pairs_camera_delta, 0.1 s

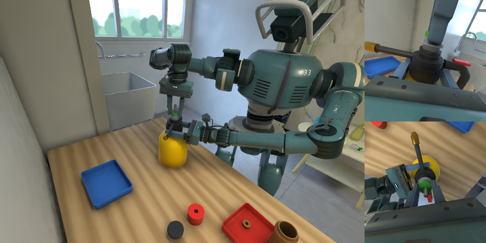R -27 -36 653, -8 87 49, -97 -19 17, 31. L -44 24 692, -97 -19 17, 24 -47 85, 67. Base. Camera 534, 7 -87 -50

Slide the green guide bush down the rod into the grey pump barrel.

R: position x=+0 y=+2 z=+1 grip=-31 | L: grip=-10
